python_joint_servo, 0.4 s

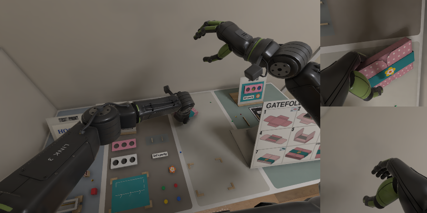R joints 39 63 -19 122 66 -33 14, 520 -204 1209, 64 44 -63, 52 36 77, 60, tips 15 9 124, 21 85 126, 3 84 126, -12 85 121, -28 87 109. L joints 70 -14 -96 53 57 -60 -159, 542 -206 855, 57 -64 -52, 19 -51 84, 45, tips 15 -17 124, 21 -77 125, 4 -76 125, -13 -71 121, -28 -74 110. Torso joints 459. Base. Head -7 49. Camera 101 -13 1424, 65 -8 -76, -12 -99 0
right.servo_j([0.673, 1.100, -0.334, 2.132, 1.159, -0.578, 0.241])
right.gripper.move(0.060)
right.move_thumb(0.015, 0.009, 0.124)
right.move_index(0.021, 0.085, 0.126)
right.move_middle(0.003, 0.084, 0.126)
right.move_ring(-0.012, 0.085, 0.121)
right.move_little(-0.028, 0.087, 0.109)
left.servo_j([1.214, -0.252, -1.674, 0.931, 0.993, -1.056, -2.779])
left.gripper.move(0.045)
left.move_thumb(0.015, -0.017, 0.124)
left.move_index(0.021, -0.077, 0.125)
left.move_middle(0.004, -0.076, 0.125)
left.move_ring(-0.013, -0.071, 0.121)
left.move_little(-0.028, -0.074, 0.110)
torso.move(0.459)
base.move(0.000, 0.000, 0.000)
head.move(-0.122, 0.859)

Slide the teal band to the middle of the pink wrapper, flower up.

right.move_middle(0.003, 0.084, 0.125)
left.servo_j([1.230, -0.222, -1.669, 0.996, 0.989, -1.080, -2.752])
left.gripper.move(0.046)
left.move_index(0.021, -0.077, 0.126)
left.move_middle(0.004, -0.078, 0.125)
left.move_ring(-0.012, -0.078, 0.121)
left.move_little(-0.028, -0.079, 0.109)
